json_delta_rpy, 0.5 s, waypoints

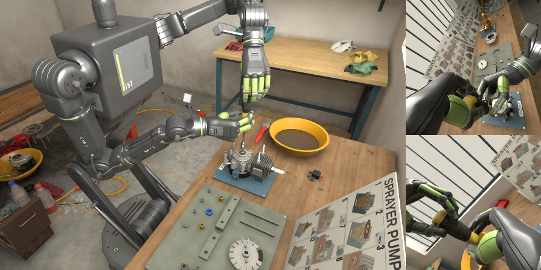R 445 79 1037, 35 94 -1, 94 -35 -1, 16, tips 14 31 123, 25 62 125, 6 62 125, -10 43 56, -22 42 51. L 443 78 1103, 0 -1 -100, -44 90 -1, 18, tips 22 -31 123, 22 -63 125, 3 -64 125, -12 -60 122, -28 -61 109. Base. Camera 645 -598 1476, -37 71 -60, 89 45 -2

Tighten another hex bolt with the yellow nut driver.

{"right": {"position": {"x": 2.5, "y": 0.8, "z": 2.0}, "rotation": {"roll": 0.1, "pitch": -0.7, "yaw": -1.2}, "grip": 0.01, "thumb": {"thumb_x": 1.6, "thumb_y": 35.4, "thumb_z": -16.0}, "index": {"index_x": -4.6, "index_y": -21.5, "index_z": -9.8}, "middle": {"middle_x": -1.6, "middle_y": -22.0, "middle_z": -12.0}, "ring": {"ring_x": -0.1, "ring_y": 0.2, "ring_z": -0.3}, "little": {"little_x": 0.3, "little_y": 0.0, "little_z": 0.0}}, "left": {"position": {"x": -1.0, "y": -1.1, "z": 0.9}, "rotation": {"roll": 0.0, "pitch": 0.2, "yaw": -1.1}, "grip": 0.03, "thumb": {"thumb_x": -12.0, "thumb_y": -34.7, "thumb_z": -17.8}, "index": {"index_x": -1.7, "index_y": 22.8, "index_z": -9.7}, "middle": {"middle_x": 2.4, "middle_y": 13.5, "middle_z": -6.0}, "ring": {"ring_x": 0.0, "ring_y": -0.8, "ring_z": 0.0}, "little": {"little_x": 0.7, "little_y": 0.2, "little_z": -0.7}}}
